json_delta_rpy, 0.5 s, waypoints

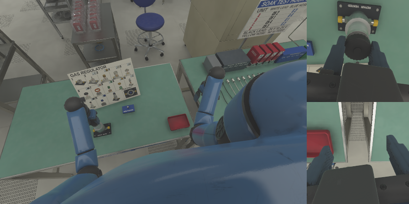R 386 -496 177, 0 0 -100, 0 -100 0, 94. L 491 196 161, 0 0 -100, 26 97 0, 42. Base. Camera 92 -26 916, 45 -19 -87, -39 -92 0

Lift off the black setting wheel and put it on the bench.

{"right": {"position": {"x": -0.6, "y": 0.0, "z": 0.2}}, "left": {"position": {"x": -0.8, "y": 0.5, "z": 0.8}, "rotation": {"roll": 0.0, "pitch": 0.0, "yaw": -13.0}, "grip": 0.58}}
